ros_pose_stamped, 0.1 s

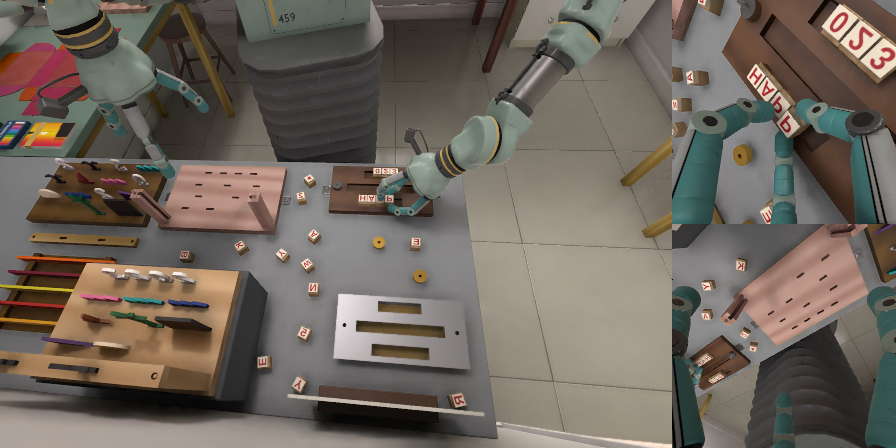R 380 -279 281, 0 0 -100, -99 -17 0, 142, tips 0 -82 147, 71 41 147, -71 41 147. L 432 106 40, -16 -63 -76, -83 51 -25, 24, tips 0 20 147, 15 -9 145, -19 -11 147. Base. Camera 812 -42 640, -49 3 -87, 18 98 -7
right_pose: {position: {x: 0.3799, y: -0.2795, z: 0.2806}, orientation: {x: 0.765, y: -0.644, z: -0.002, w: 0.000}}
right_gripper: {position: 0.1421}
right_thumb: {thumb_x: 0.0000, thumb_y: -0.0818, thumb_z: 0.1467}
right_index: {index_x: 0.0707, index_y: 0.0408, index_z: 0.1467}
right_middle: {middle_x: -0.0707, middle_y: 0.0408, middle_z: 0.1467}
left_pose: {position: {x: 0.4323, y: 0.1060, z: 0.0402}, orientation: {x: 0.422, y: -0.838, z: 0.263, w: 0.225}}
left_gripper: {position: 0.0243}
left_thumb: {thumb_x: 0.0000, thumb_y: 0.0204, thumb_z: 0.1466}
left_index: {index_x: 0.0153, index_y: -0.0092, index_z: 0.1454}
left_middle: {middle_x: -0.0191, middle_y: -0.0111, middle_z: 0.1466}
base: {forward: 0.0000, left: 0.0000, turn_left: 0.000}

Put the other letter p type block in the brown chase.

right_pose: {position: {x: 0.3801, y: -0.2795, z: 0.2805}, orientation: {x: 0.765, y: -0.644, z: -0.002, w: 0.000}}
left_pose: {position: {x: 0.4292, y: 0.1048, z: 0.0379}, orientation: {x: 0.410, y: -0.843, z: 0.286, w: 0.198}}
left_gripper: {position: 0.0215}
left_thumb: {thumb_x: 0.0000, thumb_y: 0.0179, thumb_z: 0.1456}
left_index: {index_x: 0.0164, index_y: -0.0093, index_z: 0.1455}
left_middle: {middle_x: -0.0169, middle_y: -0.0086, middle_z: 0.1454}
base: {forward: 0.0001, left: 0.0001, turn_left: 0.000}
